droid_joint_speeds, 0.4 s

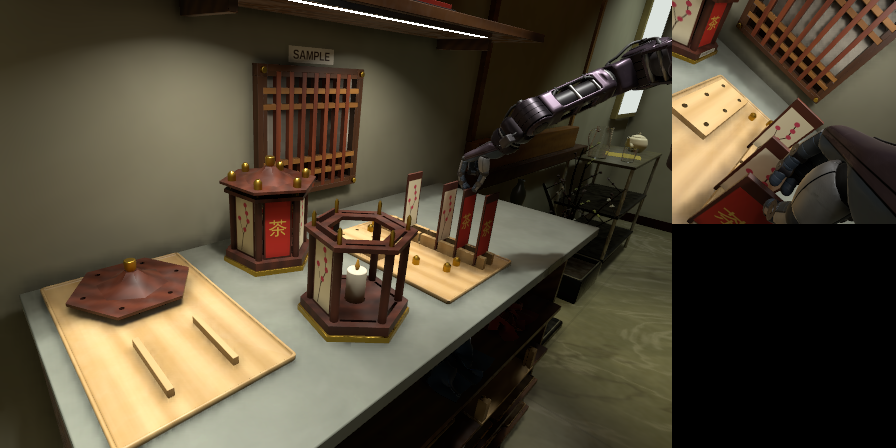R joints 95 86 -125 124 31 -52 82, 404 -354 193, 0 0 -100, 95 -31 0, 11, tips 13 29 104, 20 52 105, 5 53 105, -8 34 55, -18 33 49. Torso joints 851. Base. Camera 264 618 446, 42 -82 -37, -88 -48 6

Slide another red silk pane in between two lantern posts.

[-0.03, -0.03, -0.01, -0.03, -0.04, 0.03, 0.04, 1.00, 0.001, 0.014, -0.001, 0.000, -0.012, 0.001, 0.000, -0.014, 0.000, 0.000, 0.000, 0.000, 0.000, 0.000, 0.000, 0.000, 0.000, 0.000, 0.000]
